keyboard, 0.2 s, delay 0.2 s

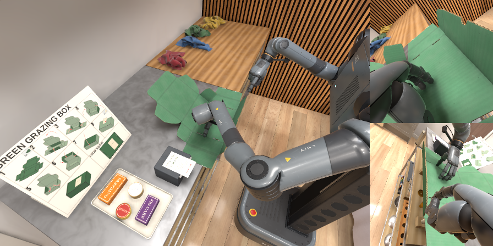R 388 659 872, -4 100 0, -77 -3 -64, 0, tips 35 77 94, 30 110 120, 6 41 65, -13 37 59. L 114 738 631, -1 100 3, -34 2 -94, 89, tips 17 6 123, 28 -99 124, 6 -99 124, -17 -99 121. Base. Camera 1555, 0 75 67, 100 1 0

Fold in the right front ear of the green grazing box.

R> a4 f32 s7 L> z5 thumb 1 0 1
